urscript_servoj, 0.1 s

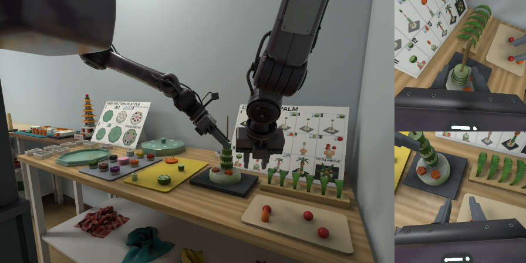R joints -15 99 -56 116 17 -12 -101, 331 -401 902, 56 13 -82, 23 -97 0, 36. L joints 64 -7 -106 62 -22 -8 -106, 459 -282 925, 18 -68 -71, -97 -26 0, 45. Torso joints 870. Base. Camera -249 -471 1095, 91 38 -18, 39 -92 0
servoj([-0.2587, 1.7255, -0.9805, 2.0304, 0.2905, -0.2101, -1.7711]) # right
rq_move(171) # right
servoj([1.1240, -0.1280, -1.8519, 1.0804, -0.3787, -0.1366, -1.8427]) # left
rq_move(150) # left
set_torso([0.870])
set_base([0.000, 0.000, 0.0000])

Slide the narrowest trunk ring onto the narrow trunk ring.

servoj([-0.2589, 1.7256, -0.9805, 2.0317, 0.2903, -0.2117, -1.7716]) # right
servoj([1.1420, -0.0550, -1.8487, 1.1871, -0.3796, -0.1665, -1.8341]) # left
set_base([0.000, 0.000, 0.0001])
